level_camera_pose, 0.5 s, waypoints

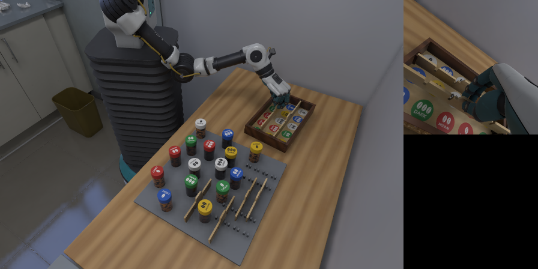R 306 670 807, 7 100 -5, 80 -9 -60, 0, tips 15 39 124, 23 55 126, 6 55 125, -10 42 56, -22 41 51. Base. Camera 757, 0 72 69, 100 0 0
R577667452507600495580491440000t500500500i500500500m500500500r500500500l500500500 B500500500

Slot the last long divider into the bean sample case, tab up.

R576671452507600495580491440000t501512496i499493498m499494497
